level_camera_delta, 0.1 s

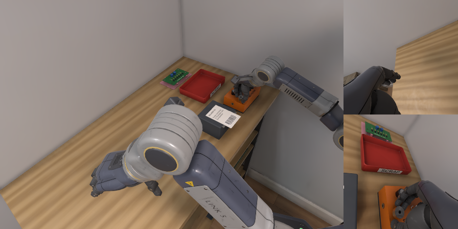R 243 623 694, 0 100 -1, -20 1 98, 26, tips 15 26 124, 24 67 125, 6 67 125, -10 40 63, -21 40 57. L -123 420 213, 0 100 0, 96 0 -28, 96, tips 15 12 123, 21 -106 124, 4 -106 125, -13 -107 122, -28 -104 102. Base. Camera 697, -6 71 70, 100 9 0

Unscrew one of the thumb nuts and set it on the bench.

R499499501500551500501t500500500i500500500m500500500r500501501l501500501 L500500500500500500500 B500500500
